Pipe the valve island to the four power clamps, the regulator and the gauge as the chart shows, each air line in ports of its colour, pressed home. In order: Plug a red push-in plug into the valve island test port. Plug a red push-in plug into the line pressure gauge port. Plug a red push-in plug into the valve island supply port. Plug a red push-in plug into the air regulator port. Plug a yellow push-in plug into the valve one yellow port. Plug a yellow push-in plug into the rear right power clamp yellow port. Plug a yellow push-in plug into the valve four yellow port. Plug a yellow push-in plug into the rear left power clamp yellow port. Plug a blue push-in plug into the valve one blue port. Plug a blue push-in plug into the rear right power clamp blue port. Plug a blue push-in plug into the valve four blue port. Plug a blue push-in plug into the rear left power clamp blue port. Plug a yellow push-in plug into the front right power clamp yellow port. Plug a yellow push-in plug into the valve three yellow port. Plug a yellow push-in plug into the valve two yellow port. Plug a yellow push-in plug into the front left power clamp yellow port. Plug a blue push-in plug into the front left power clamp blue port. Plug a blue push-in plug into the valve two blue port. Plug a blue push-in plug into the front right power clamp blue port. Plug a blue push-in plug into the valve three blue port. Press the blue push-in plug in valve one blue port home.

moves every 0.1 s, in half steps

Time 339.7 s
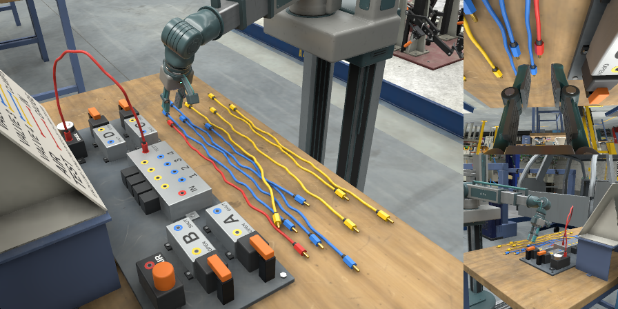C534 R457638518476590536417500445025e485585518

R503504498501496502500
hold
hold
R498508504513502508496
R494518509525504517500
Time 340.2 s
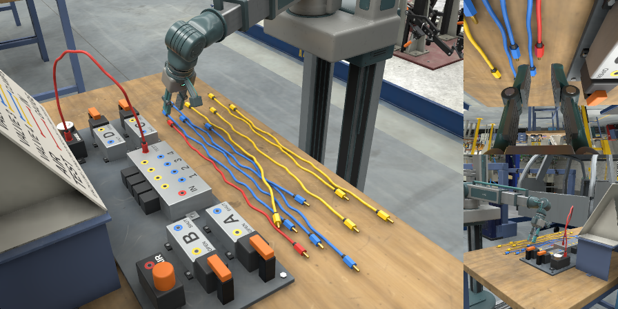C534 R458639518475590536418500443025e487586517

R492528513537504524500
R489534517543504529500
R489538519550504532500
R489542519551506534500
R490544514545506528500
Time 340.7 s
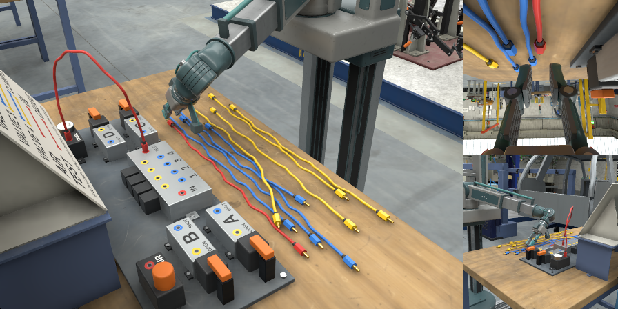C534 R456645521462571559416500446021e491602507

R493544507534502523500
R491534501520498513500
R487520494512492507500
R482510490504488502500
R482506490500486500500
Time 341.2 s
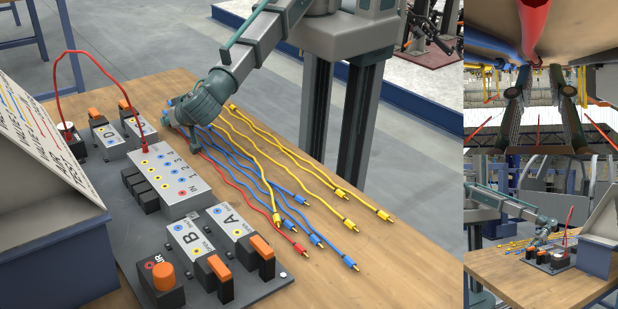C534 R453652522453553571417500444021e492615502

R486508493
R492510495500494500479
R496510498500498500500
hold
hold
